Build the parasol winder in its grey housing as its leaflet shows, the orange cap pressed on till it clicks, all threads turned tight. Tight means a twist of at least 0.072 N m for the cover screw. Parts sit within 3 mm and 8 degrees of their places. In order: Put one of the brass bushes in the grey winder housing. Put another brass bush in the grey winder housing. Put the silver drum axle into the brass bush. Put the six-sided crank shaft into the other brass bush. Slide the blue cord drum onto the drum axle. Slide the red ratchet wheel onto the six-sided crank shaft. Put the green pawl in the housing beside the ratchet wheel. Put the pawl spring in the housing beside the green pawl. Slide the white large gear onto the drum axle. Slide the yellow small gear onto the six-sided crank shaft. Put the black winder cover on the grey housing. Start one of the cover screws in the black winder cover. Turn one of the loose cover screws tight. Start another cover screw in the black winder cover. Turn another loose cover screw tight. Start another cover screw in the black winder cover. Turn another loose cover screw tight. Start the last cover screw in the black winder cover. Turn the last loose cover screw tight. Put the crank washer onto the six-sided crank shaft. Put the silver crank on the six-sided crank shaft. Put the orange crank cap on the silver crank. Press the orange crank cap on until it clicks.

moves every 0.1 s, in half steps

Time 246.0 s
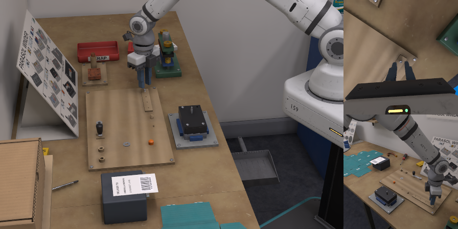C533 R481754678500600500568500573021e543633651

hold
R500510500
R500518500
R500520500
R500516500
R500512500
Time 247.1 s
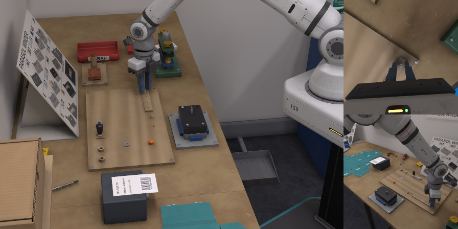C533 R481759678500600500568500573019e542636651

R501500502500500500496
R501500502500500500496
R500498500500500500496
R500498500500500500497
R500500500500500500497
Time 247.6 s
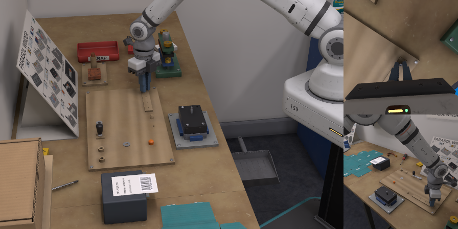C533 R481759678500600500568500573010e542636652

R500500500
R500500500500500500497
hold
hold
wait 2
R500484500
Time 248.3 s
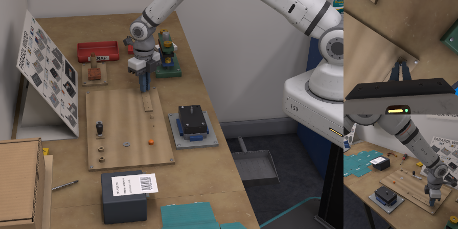C533 R481759678500600500568500573007e542636652

R502464499
R511442488
R527432476
R544434459
R562448444
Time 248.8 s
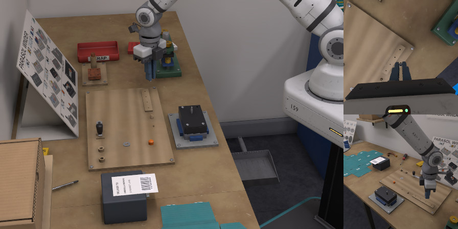C533 R488744671500600500568500573007e549623647

R570464435
R574476432
R575486431
R577490429
R577494429
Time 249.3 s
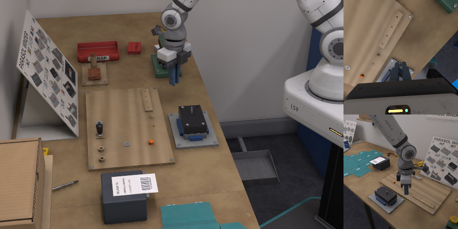C533 R508739653499600500568500573007e560607637

R575500431
R569508436
R559516446
R542522460
R528526474
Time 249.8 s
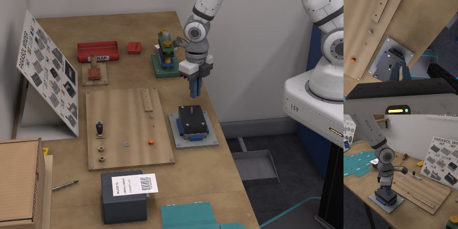C533 R524742638500600500568500573007e566601629

R515524487
R506518495
R502512499
R500508500
hold
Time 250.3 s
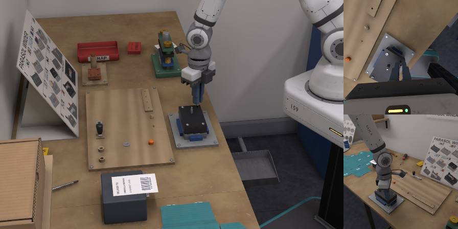C533 R525746637500600500568500573007e563603629

hold
R500500500
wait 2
R500500500
R500502500
R500506500
R500506500
R500506500
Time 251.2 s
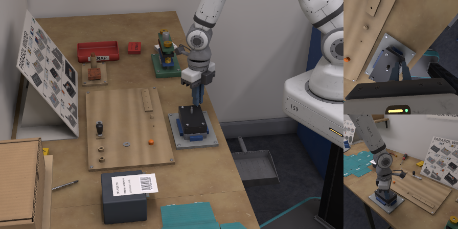C533 R525747637500600500568500573007e562604629

R500506500
R500506500
R500504500
R500504500
R500506500
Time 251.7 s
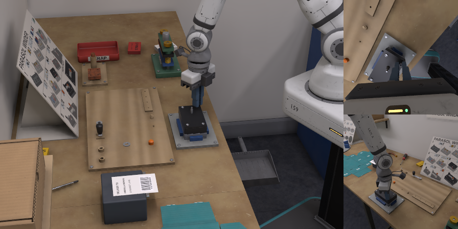C533 R525749637500600500568500573007e561605630

R500506500
R500504500
hold
hold
hold
R500502500500532500497
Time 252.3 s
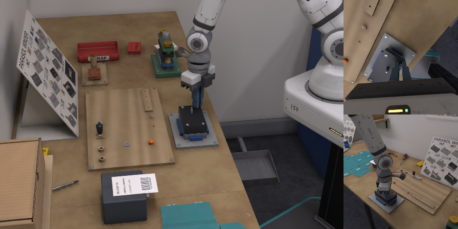C533 R525749637500600500570500571007e560605630

R500502500500566500500
R500502500500588500500
R500504500500600500500
R500504500502604499500
R500504500502604499500
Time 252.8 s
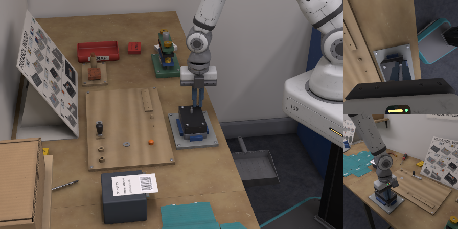C533 R525749637500600500600500494007e560605630

R500504500500606500500
R500502500500606500500
R500502500500604500500
R500504500502604499500
R500504500502606499500
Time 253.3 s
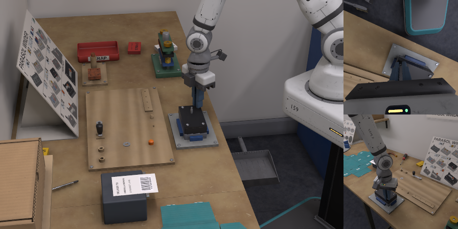C533 R525750637500600500552500415007e560605630

R500502500500606500500
R500502500500606500500
R500502500502606499500
R500502500502604499500
R500502500501604502500
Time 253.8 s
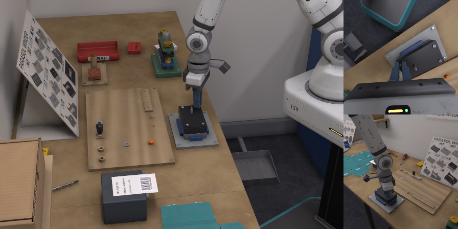C533 R525750637500600500459500409007e560605630

R500502500501606502500
R500502500500606500500
R500502500500604500500
R500502500500604500500
R500502500500606500500
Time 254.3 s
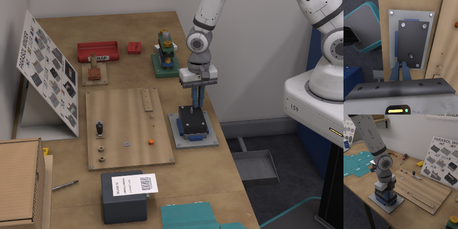C533 R525750637500600500402500482007e560605630

R500502500502606499500
R500502500502604499500
R500502500500604500500
R500502500500606500500
R500502500500606500500
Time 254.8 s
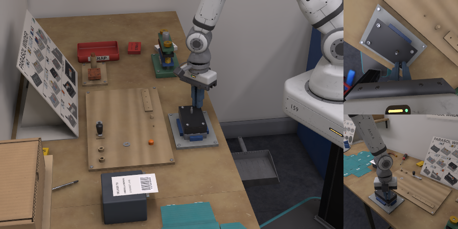C533 R525750637500600500429500571007e560605630

R500502500503606500500
R500502500503602500500
R500502500500586500500
R500502500500564500506
R500502500500536500500
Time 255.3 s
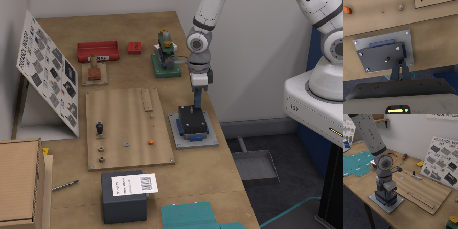C533 R525750637500600500497500600007e560605630

hold
hold
R500500500
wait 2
R500500500500466500500
R500498500500430500500
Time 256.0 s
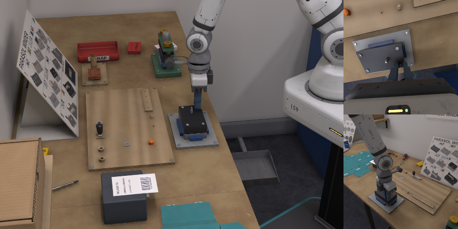C533 R525750637500600500490500599013e560606630

R500498500500408500500
R500500500500398500500
R500500500498392501500
R500500500497390500500
R500500500499390498500
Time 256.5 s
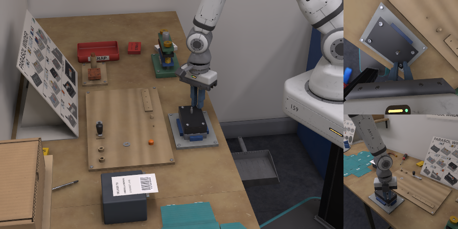C533 R525750637500600500413500550013e560606630

R500500500500390500500
R500500500500390500500
R500500500500390500500
R500500500498390501500
R500500500497390500500
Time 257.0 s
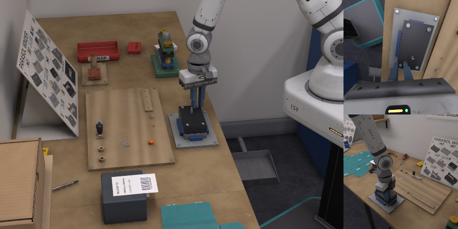C533 R525750637500600500412500452013e560606630

R501498502500390500500
R500500500500390500500
R500500500500390500500
R500500500500390500500
R500500500500390500500
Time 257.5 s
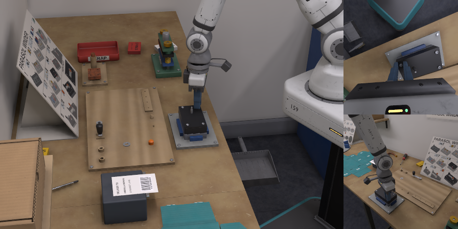C533 R525750637500600500496500400013e560606630

R502500499499390498500
R500500500499390498500
R500500500498390501500
R500500500498390501500
R500498500500390500500
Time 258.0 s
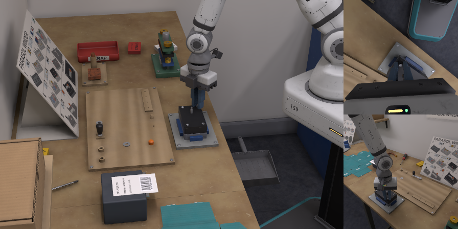C533 R525750637500600500583500444013e560606630

R500500500500390500500
R500500500500390500500
R500500500500390500500
R500500500498390501500
R500500500498390501500
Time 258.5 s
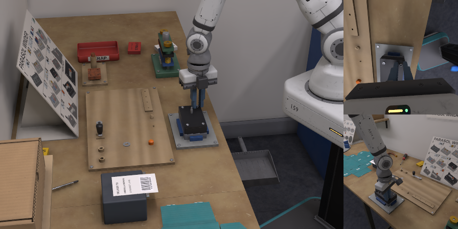C533 R525750637500600500591500542013e560606630

R501500502500394500500
R500500500500412500500
R500500500500434500500
R500500500500462500500
hold
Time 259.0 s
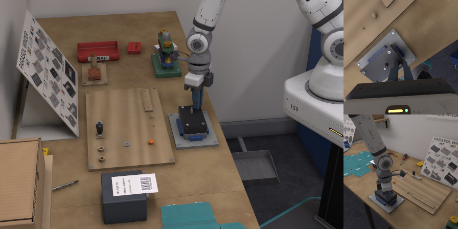C533 R525750637500600500541500591013e560606630

hold
R500500500500500500493
hold
hold
hold
hold
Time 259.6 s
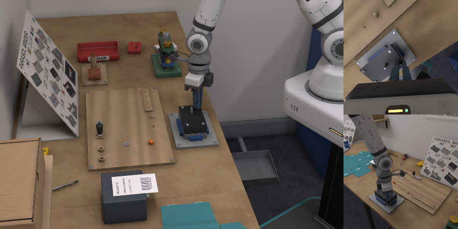C533 R525750637500600500540500592008e560606630

hold
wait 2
R500500500500536500500
R500500500500572500500
R500500500500592500500
R500500500500602500500
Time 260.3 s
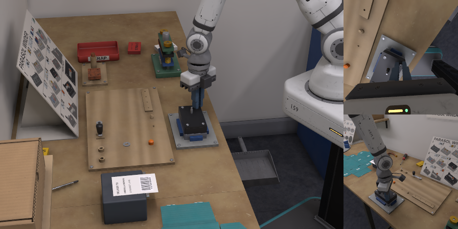C533 R525750637500600500581500558008e560606630

R500500500500608500500
R500500500500610500500
R500500500502610499500
R500500500502610499500
R500500500500610500500
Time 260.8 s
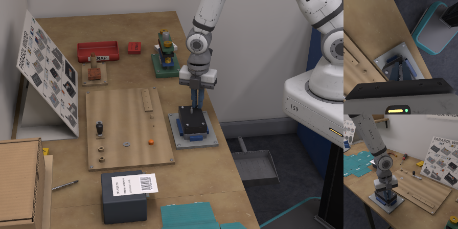C533 R525750637500600500592500461008e560606630

R500500500500610500500
R500500500502610499500
R500500500502610499500
R500500500500610500500
R500500500501610502500
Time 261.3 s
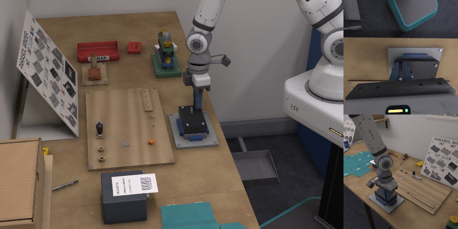C533 R525750637500600500514500401008e559606630

R500500500502610499500
R500500500500610500500
R500500500500610500500
R500500500500610500500
R500500500502610499500
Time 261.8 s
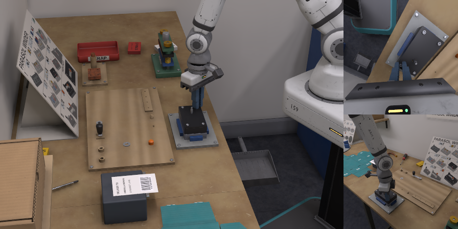C533 R525750637500600500423500436008e559606630

R500500500502610499500
R500500500501610502500
R500500500501610502500
R500500500500610500500
R500500500500610500500
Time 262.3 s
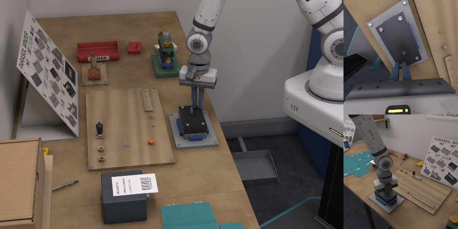C533 R525750637500600500406500533008e559606630

R500500500500610500500
R500500500502610499500
R500500500502610499500
R500500500501606502500
R500500500501590502500
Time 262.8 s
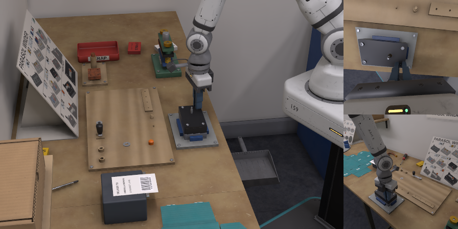C533 R525750637500600500476500597008e559606630

R500500500500568500505
R500500500500538500500
hold
hold
hold
hold
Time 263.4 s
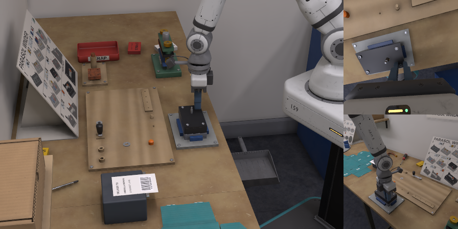C533 R525750637500600500500500600013e559606630

R500498500500466500500
R500498500500430500500
R500498500500406500500
R500500500500396500500
R500500500499392498500
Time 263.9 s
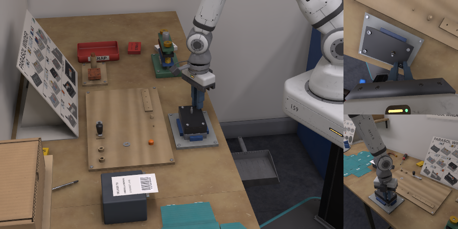C533 R525750637500600500433500574013e560606630

R500500500499390498500
R500500500498390501500
R500500500498390501500
R500498500500390500500
R500498500500390500500
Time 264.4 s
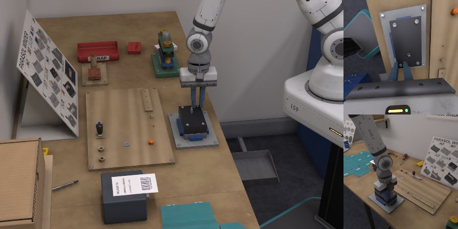C533 R525750637500600500402500481013e560606630

R500500500500390500500
R500500500499390498500
R500500500499390498500
R500500500498390501500
R500500500498390501500
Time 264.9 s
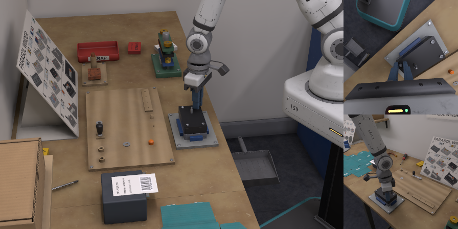C533 R525750637500600500466500406013e560606630

R500498500500390500500
R500498500500390500500
R500500500500390500500
R501500502500390500500
R500500500500390500500
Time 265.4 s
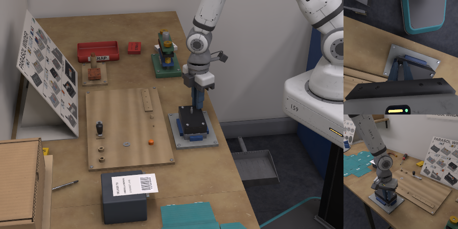C533 R525750637500600500563500422013e560606630

R500500500500390500500
R500500500500390500500
R500500500499390498500
R500498500499390498500
R500498500498392501500
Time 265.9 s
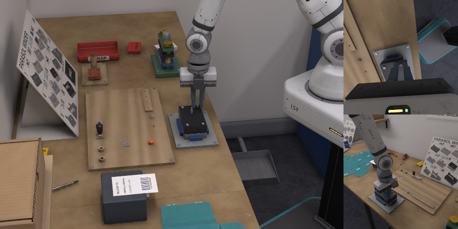C533 R525750637500600500599500513013e560606630

R500500500498390501500
R500500500500390500500
R500500500500394500500
R500500500498410501500
R501502502500434500493
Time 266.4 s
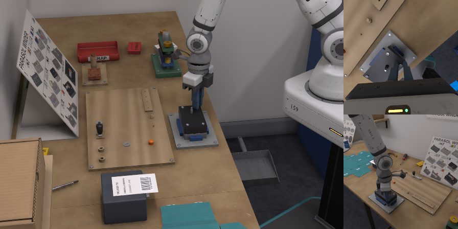C533 R525750637500600500550500587013e560606630

R500500500500464500500
hold
R500500500500498500500
hold
hold
R500500500500534500497
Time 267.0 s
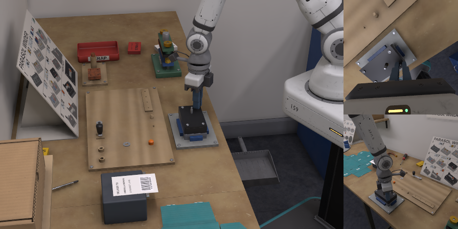C533 R525750637500600500540500591008e560606630

R500500500500570500497
R500500500500594500497
R500500500500604500500
R500500500500608500500
R500500500502610499500
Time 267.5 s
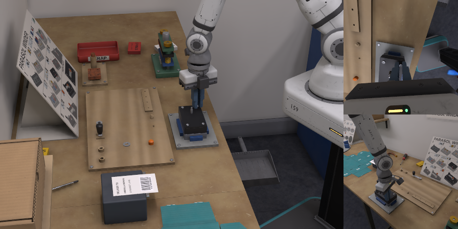C533 R525750637500600500595500531008e560606630

R500500500502610499500
R500500500500610500500
R500500500500610500500
R500500500502610499500
R500500500502610499500
